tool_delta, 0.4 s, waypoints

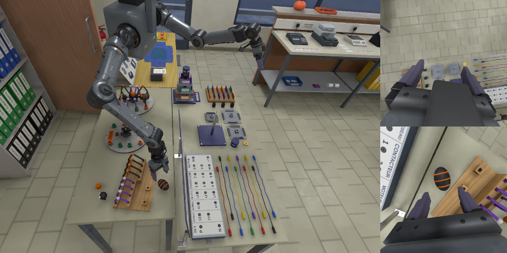R -81 1013 572, 8 98 -17, -72 -6 -69, 68. L 491 612 1147, 50 87 -6, -21 5 -98, 94. Base. Camera 1133, 6 73 68, 100 -8 0

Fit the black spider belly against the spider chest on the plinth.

R516501523500503495500 L500500500500500500500 B500500500
